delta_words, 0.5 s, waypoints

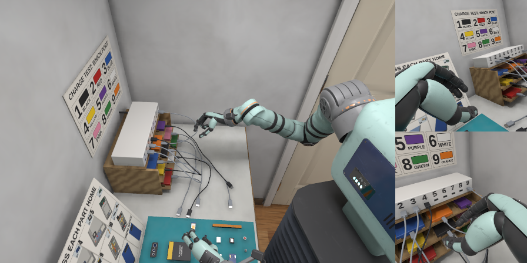R 6 642 634, -65 65 -40, -54 -2 84, 12, tips 12 22 104, 13 57 105, 5 36 62. L 5 667 264, -16 69 70, 84 47 -26, 26, tips 13 -20 104, 18 -58 105, 4 -58 105. Base. Camera 875, 0 71 70, 100 0 0

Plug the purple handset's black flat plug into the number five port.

R right 77 down 45 near 27 tipaway 2 ccw 34 tipright 4 close 1t500500500i500500500m500500500 L right 0 open 1t500500500i500500500m500500500 B500500500
